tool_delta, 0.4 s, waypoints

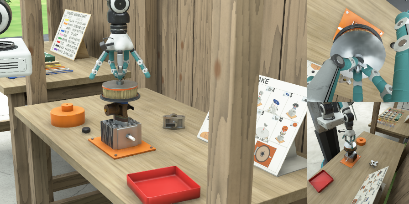R -120 385 1684, 0 100 0, -12 0 99, 11, tips 0 -13 146, 98 -32 141, 9 11 146, -8 11 147, -97 -31 142. Base. Camera 1395, 0 28 96, 100 0 0

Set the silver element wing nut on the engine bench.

R499500490500500500489t500507497i495501503m497495497r504495497l502501501 B500500500
